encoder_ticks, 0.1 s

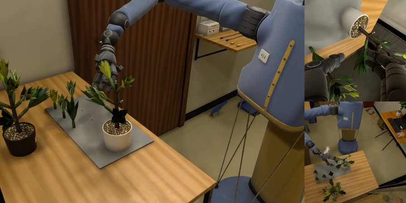R joints 104 62 -110 111 -22 17 47, 827 -169 194, 36 78 -51, -37 62 69, 57, tips 0 -40 177, 15 39 178, -15 39 178. Torso joints 624. Base. Camera 1019 827 772, -33 -78 -53, -93 36 4
3235,2748,792,3306,1801,2237,2585,57,0,-40,177,15,39,178,-15,39,178,624,0,0,2048

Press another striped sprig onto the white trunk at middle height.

3273,2771,771,3334,1738,2161,2571,58,0,-41,177,15,39,178,-15,39,178,623,0,0,2048
